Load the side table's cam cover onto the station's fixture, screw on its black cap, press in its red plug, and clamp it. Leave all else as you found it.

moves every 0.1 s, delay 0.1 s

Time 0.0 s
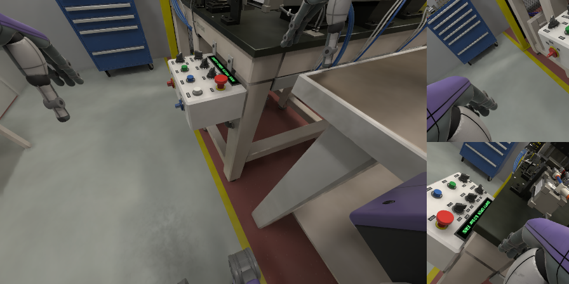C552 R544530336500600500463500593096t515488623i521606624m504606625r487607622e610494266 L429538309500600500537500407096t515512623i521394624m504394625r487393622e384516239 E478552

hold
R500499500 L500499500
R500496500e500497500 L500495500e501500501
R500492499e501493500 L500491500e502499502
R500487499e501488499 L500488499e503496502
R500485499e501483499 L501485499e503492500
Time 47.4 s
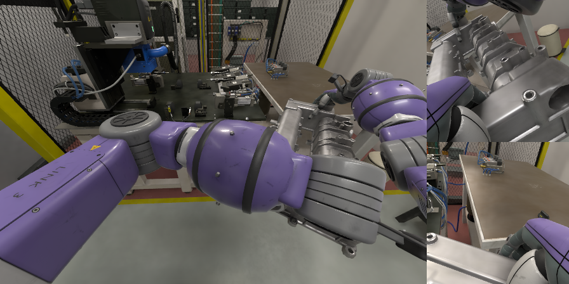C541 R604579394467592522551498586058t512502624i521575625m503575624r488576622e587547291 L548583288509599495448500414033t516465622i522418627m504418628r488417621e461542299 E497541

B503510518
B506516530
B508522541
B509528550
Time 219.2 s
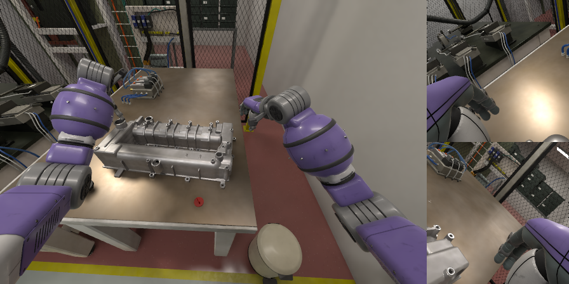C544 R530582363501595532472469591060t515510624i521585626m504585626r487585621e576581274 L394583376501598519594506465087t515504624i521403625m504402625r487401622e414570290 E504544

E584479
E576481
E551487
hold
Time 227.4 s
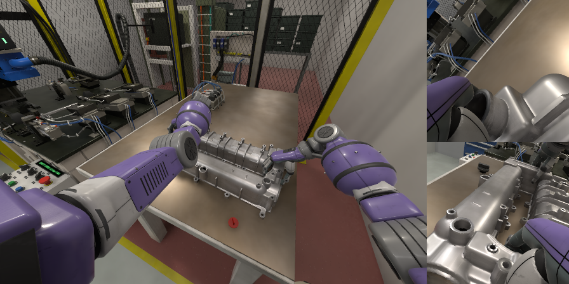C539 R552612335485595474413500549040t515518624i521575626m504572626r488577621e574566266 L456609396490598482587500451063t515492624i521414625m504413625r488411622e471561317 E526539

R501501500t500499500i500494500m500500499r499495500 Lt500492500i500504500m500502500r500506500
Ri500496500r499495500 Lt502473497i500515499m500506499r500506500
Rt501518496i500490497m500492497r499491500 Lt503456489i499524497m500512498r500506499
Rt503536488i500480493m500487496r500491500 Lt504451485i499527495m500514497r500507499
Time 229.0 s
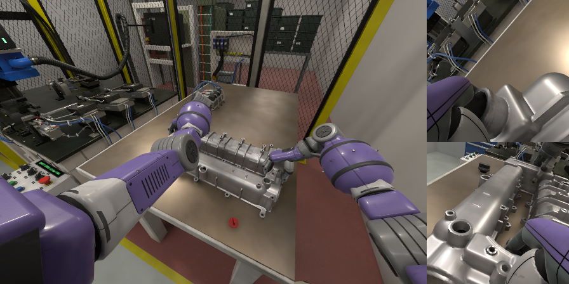C539 R552612335486595473413501549032t515519624i519566625m504566625r488567621e573565267 L456609395490598482587500450058t516487624i521415625m504414626r488414621e472563316 E526539

R492500507i501478491m500489495r500495499 L512501493
R491500507 L513501493
L513501494r500507500
R491500506 L514501494
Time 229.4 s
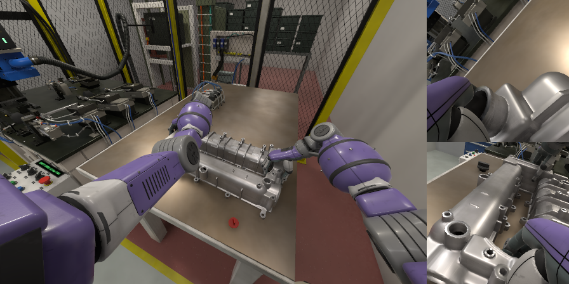C539 R551612336487595473413502549033t516515625i521562624m504563624r489563621e573565268 L457609395490598482587500451058t516485624i521413625m504412626r488412622e473564316 E526539

R490499506r499496499 L514500494
R490497506 L514499494
R490496506 L514497494r500507500
R491493505r499497499 L515495494
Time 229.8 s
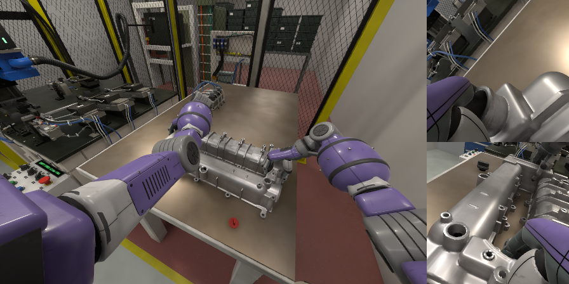C539 R551612336487595473413502549033t516513625i521560624m504561623r489561620e572565268 L457609394491598482587499451058t516484624i521412625m504411626r488411622e473564316 E526539

R490491505r499497499 L515492494
R490488506 L515489495
R489485506r499497499 L514486495
R488482506t506556478 L513484495
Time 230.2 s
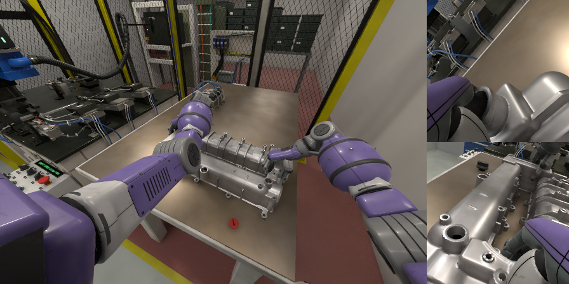C539 R551611335487595473413502550033t514512625i521559623m504560623r489560620e573565267 L457608393491598481587498452058t516483624i521411625m504411626r488410622e473564314 E526539

R487479505r500497499 L512484495
R486477505i499485493 L512484495r500507500
R486478505 L512485495
R486479506 L512486495
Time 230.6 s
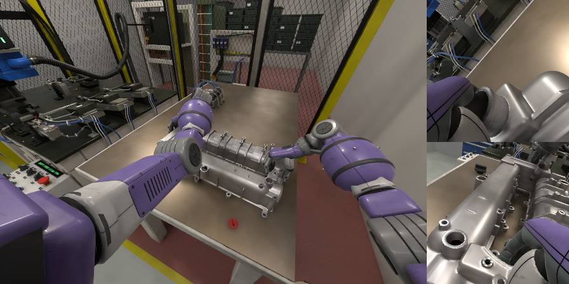C539 R551609336485595473414501551033t512511625i521558623m504560622r488560620e573565266 L458605393491598481587499451058t516482624i521410625m504410626r488410622e474564314 E526539

R486478506 L512487495r500506500
R486479506 L512488495
L512489494
R486484505
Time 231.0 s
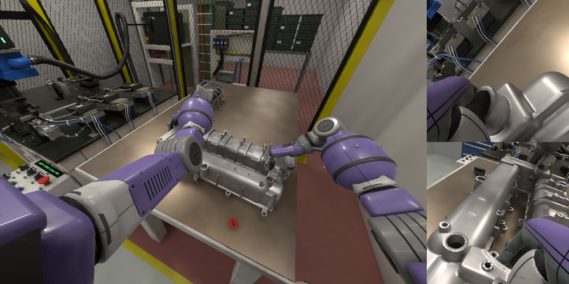C539 R551607336485595473414501551033t511511624i520558623m504559622r488560620e573564266 L458602393490598481587499451058t517481624i521408625m504408626r488408622e474563314 E526539

R486484505
R486484506 L513492495
hold
hold
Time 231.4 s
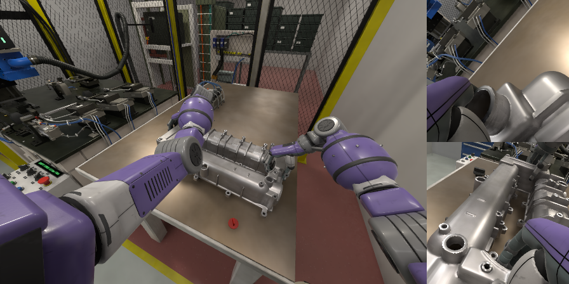C539 R551607336485595473414501551033t511510624i520558623m504559622r488560620e573564266 L458602393491598481587499451058t517480624i521408625m504408626r488408622e474564314 E526539

hold
B500501500
B501506498
B501513496
B501521494
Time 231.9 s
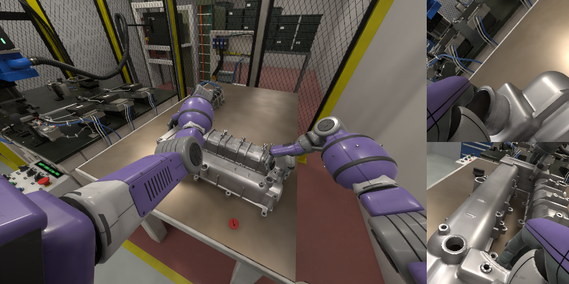C539 R551607336484595473414500551033t511510624i520557622m504559622r488560620e573564267 L458602393491598482587499451058t517480624i521408625m504408626r488408622e474564314 E526539

B502527493
R483484506 B502532492
B502534491
B502535490
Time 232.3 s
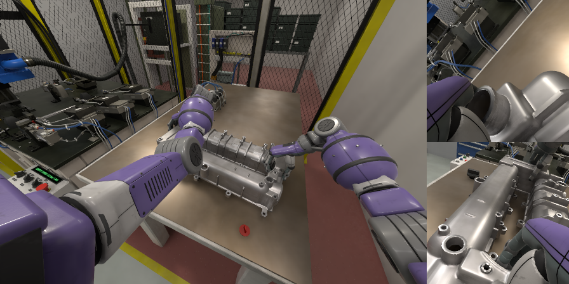C539 R551607336484595473414500551033t511510624i520557622m504559622r488560620e575564266 L458602393491598482587499451058t517480624i521408625m504408626r488407622e476564313 E526539

B502533490
B502531491
B502527493
B502520495
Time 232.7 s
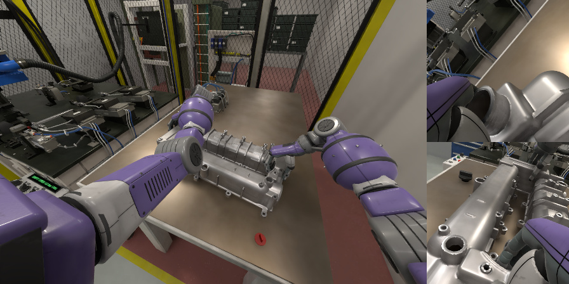C539 R551607336484595473414500551033t511510624i520557622m504559622r488560620e575564266 L458602393491598482587499451058t517480624i521408625m504408626r488407622e475564313 E526539

B501514496
B500507498
hold
hold
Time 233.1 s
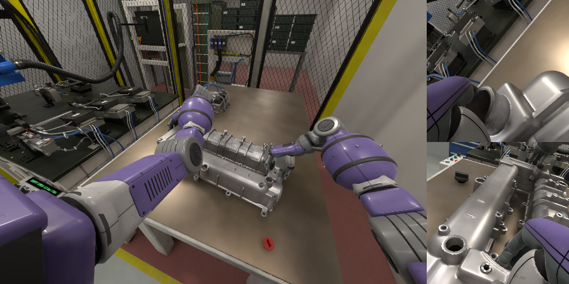C539 R551607336484595473414500551033t511510624i520557622m504559622r488560620e574564266 L458602393491598482587499451058t517480624i521408625m504408626r488407622e475564314 E526539

hold
hold
hold
R485484505
R483484504502499499500 L512491496500502501500
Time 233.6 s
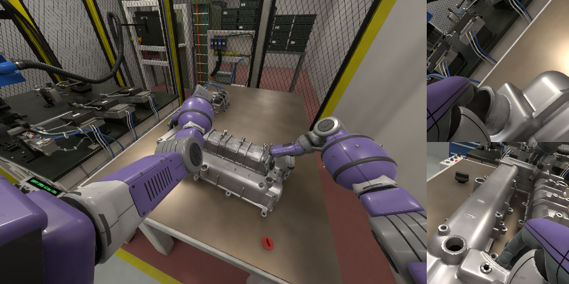C539 R551607336484595473414500551033t511510624i520557622m504559622r488560620e573564266 L458602393491598482587499451058t517480624i521408625m504408626r488407622e474564314 E526539

R480484502502500499500 L511491498500503501500
R477484500501502500500 L511491499500504502500
R474484498501503500500 L511491500500506502500
R472485496501504500500 L511492502500507502500
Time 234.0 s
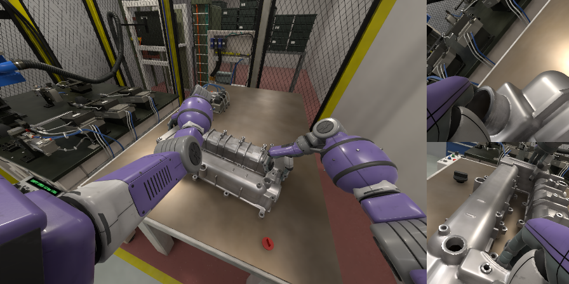C539 R549607335484595474416501554033t511510624i520557622m504559622r488560620e575567264 L457602394491598482586499449058t517480624i522408625m505407626r488407622e474563314 E526539

R469485494501505500500 L511493503500508502500
R466485491501506500500 L511492504500509502500
R464485490501507500500r500498500 L513491504500511502500
R464485489501508500500 L515491504500511502500
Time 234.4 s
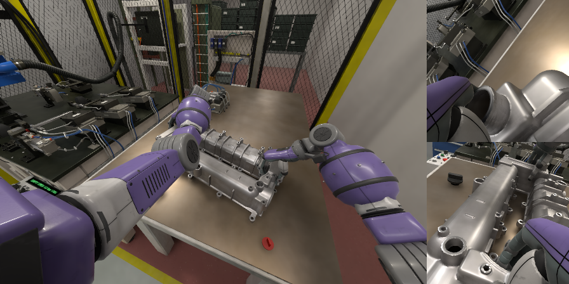C539 R542607331482595475421501561033t510509624i520557622m504558622r488559620e577574257 L456603397489598483581498441058t517480624i522408625m505407626r488407622e472562315 E526539

R465485489502508500500r500499500 L516492503500511502500
R466485489501508500500r500502501 L517492502501511502500t502461485r500507500
R466485489501508500500m500497499r500503501 L519491501501512502500
R468485490501508500500 L520491500500511503500
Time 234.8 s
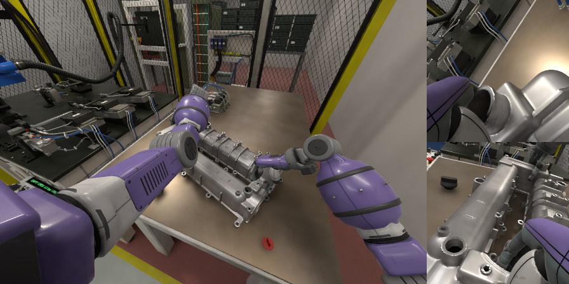C539 R533607324479595478430501571033t510509624i520556622m504558621r488559621e578582250 L457603402488598484572498431058t517479624i521407625m505407626r488407622e471561316 E526539

R469485490501509500500r500501500 L522491499501511503500
R471485490501509500500r500498499 L523492498501511503500
R472485490501508501500 L524492497501512503500
R473485490501508501500r500497499 L526492496501512503500
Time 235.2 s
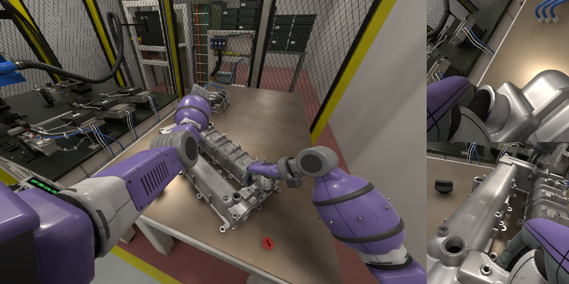C539 R525607317477596482441501581033t510508624i520556622m504557622r488561621e578587243 L461603404486598486562498422058t517479624i521406625m505406626r488406622e472560316 E526539

R475485491501508500500r500499500 L526492495502511503500
R478485493501508500500 L526493493502510503500
R481485495501507500500r500502501 L525493493501509502500
R484485496500506500500 L523493492501508502500
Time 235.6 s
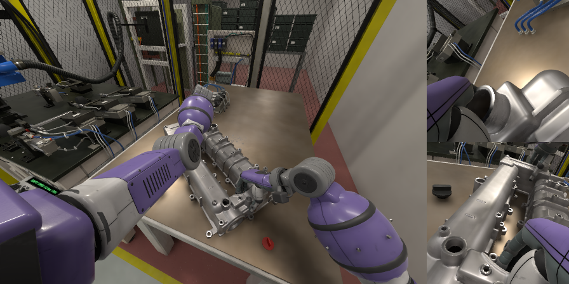C539 R518607311474595485451501587033t510508624i520556622m504557622r488559621e577591238 L466603406484598488551498414058t517479624i521406625m505406626r488406622e474562315 E526539

R486485499500505500500r500502501 L521492492502507503500
R489485501501504500500r500501500 L518492492502506503500
R491486503501502500500 L516493492
R493487505 L512498492
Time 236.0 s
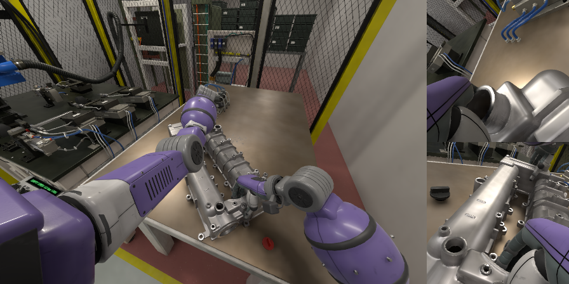C539 R514607307473595487459501591033t510508624i520556622m504557622r488561621e575594235 L471603406483598489543497410058t517478624i521406625m505406626r488406621e475562315 E526539

R494489507r500498499 L510502493
R495490508 L509504493
R496491508r500498499 L509503493
R496492507 L509502493503502503500
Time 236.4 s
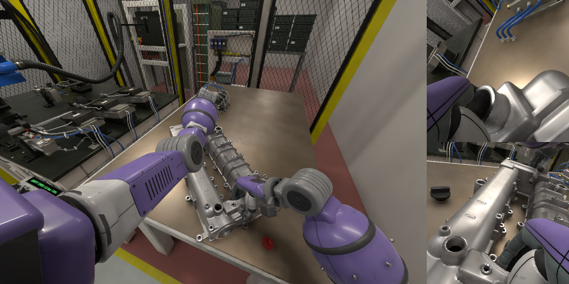C539 R513607306473596487460501591033t511508624i520556622m504557622r488560620e575594235 L472606406483598488542496409058t517479624i522406625m505406626r488406621e475562315 E526539

R496493507 L509501494
R497493507 L509499494
R497494507 L509500494
hold
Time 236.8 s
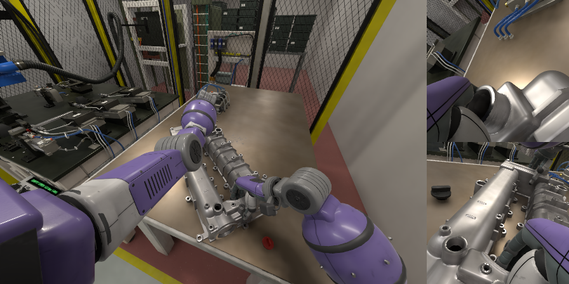C539 R513608306474596486459502591033t511508624i520556622m504557622r488559620e575594236 L472608406484598488542496409058t517479624i521406625m505406626r488406621e474562316 E526539

hold
hold
R498497504501500500500 L504501497501501502500
R500500501500500500500t506548488i500491496m500498499 L500501499500500501500t502470491i499530498m500519498r500506500
R500500501t502516499i500496498m500499499 L499501499501500501500t500489498i500510501m500507500r500502500
